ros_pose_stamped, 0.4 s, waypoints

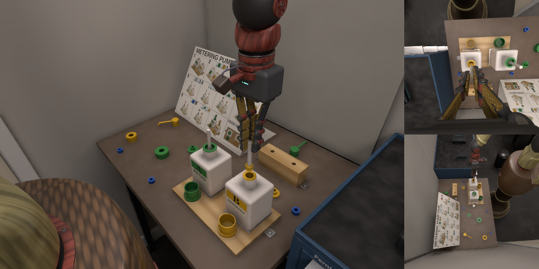R 485 117 252, 0 0 -100, -16 99 0, 8. Base. Camera 193 -232 610, 36 72 -59, 87 -49 -8
pose: {position: {x: 0.4850, y: 0.1172, z: 0.2516}, orientation: {x: 0.081, y: -0.997, z: 0.001, w: 0.000}}
gripper: {position: 0.0082}
base: {forward: 0.0000, left: 0.0000, turn_left: 0.000}

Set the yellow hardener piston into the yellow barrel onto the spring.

pose: {position: {x: 0.4860, y: 0.1169, z: 0.2384}, orientation: {x: 0.081, y: -0.997, z: 0.001, w: 0.000}}
gripper: {position: 0.0004}
base: {forward: 0.0001, left: 0.0000, turn_left: 0.000}
